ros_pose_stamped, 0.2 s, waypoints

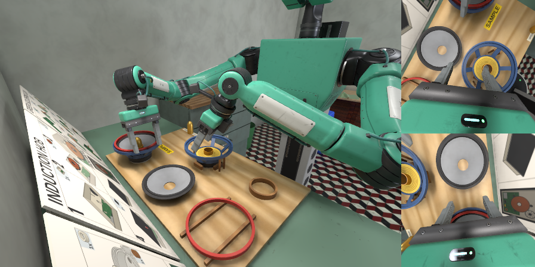R 731 -159 112, 0 26 -97, 100 -1 0, 70. L 610 -31 130, 18 -41 -89, -94 -33 -3, 70. Base. Camera 956 361 411, -59 -68 -43, -75 66 -1
right_pose: {position: {x: 0.7306, y: -0.1587, z: 0.1118}, orientation: {x: -0.705, y: -0.697, z: -0.094, w: 0.093}}
right_gripper: {position: 0.0700}
left_pose: {position: {x: 0.6101, y: -0.0310, z: 0.1302}, orientation: {x: 0.791, y: -0.566, z: 0.198, w: 0.120}}
left_gripper: {position: 0.0702}
base: {forward: 0.0000, left: 0.0000, turn_left: 0.000}

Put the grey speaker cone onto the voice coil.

right_pose: {position: {x: 0.7305, y: -0.1589, z: 0.1118}, orientation: {x: -0.705, y: -0.697, z: -0.093, w: 0.093}}
left_pose: {position: {x: 0.6549, y: -0.0054, z: 0.1293}, orientation: {x: 0.762, y: -0.618, z: 0.159, w: 0.110}}
base: {forward: -0.0001, left: -0.0002, turn_left: 0.000}
